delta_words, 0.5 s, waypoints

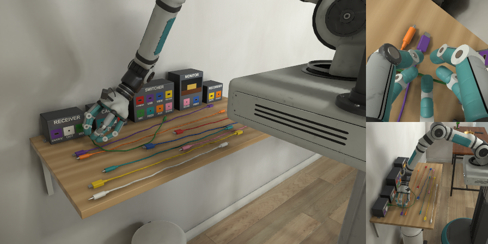R -273 365 785, -56 71 -42, -39 22 89, 26, tips 0 -21 146, 20 -7 146, 13 17 146, -12 17 147, -20 -7 146. Base. Camera 1336, 0 38 93, 100 -1 0

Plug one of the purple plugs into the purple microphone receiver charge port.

R up 2 away 4 ccw 5 open 1t500500500i500500500m500500500r500500500l500500500 B500500500
